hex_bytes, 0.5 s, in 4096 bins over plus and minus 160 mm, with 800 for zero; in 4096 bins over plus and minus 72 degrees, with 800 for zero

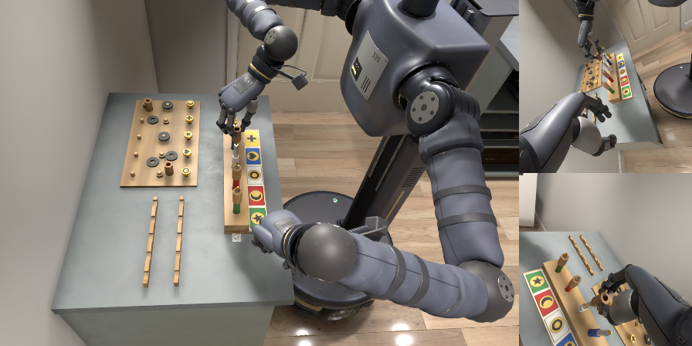R 0 655 667, -3 100 -2, -83 -3 -55, 12, tips 14 34 123, 24 61 125, 6 61 125, -10 43 56, -22 42 51. L 90 625 330, 0 100 0, 41 0 -91, 31, tips 15 -24 124, 24 -70 125, 6 -70 125, -10 -40 66, -21 -39 60. Base. Camera 829, 6 77 63, 100 -8 0

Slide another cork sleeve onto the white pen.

7F97ED958800800800FFF80D8067FE800800800800800800800800800800800800800800800800800800AF5800800800800800800800800800800800800800800800800800800
